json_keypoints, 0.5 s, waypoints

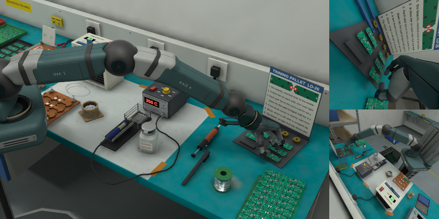R 805 -302 33, 13 -51 -85, 97 24 0, 15, tips 17 26 107, 18 68 108, 7 43 74. Base. Camera 129 -1067 917, 29 75 -60, 93 -36 0
{"arm": {"points": [789.5, -240.4, 134.9, 787.9, -305.6, 32.6, 821.5, -297.4, 32.8], "thumb": [17.0, 26.0, 106.5], "index": [17.6, 67.7, 107.7], "middle": [6.6, 43.3, 74.2]}, "base": [0.0, 0.0, 0.000]}

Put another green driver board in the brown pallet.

{"arm": {"points": [792.2, -236.4, 110.7, 791.0, -302.0, 8.7, 824.2, -293.8, 8.8], "thumb": [16.9, 26.1, 106.5], "index": [17.6, 67.8, 107.6], "middle": [6.6, 43.3, 74.3]}}
